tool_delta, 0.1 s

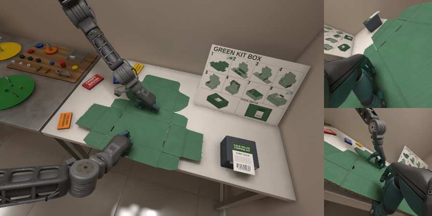R -114 615 266, 16 94 30, 44 -35 83, 31, tips 16 15 107, 16 78 108, 6 43 74, -10 40 66. L -33 656 481, 0 100 0, -96 0 28, 30, tips 16 -16 107, 16 -79 107, 6 -43 74, -10 -40 66. Base. Camera 1455, 5 79 61, 100 -7 0

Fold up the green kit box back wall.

R499499499500500500499t500500499i499500500m500500500r500500500 L500500508501500500501t503500500i500500501m500500499r501500500 B500500500
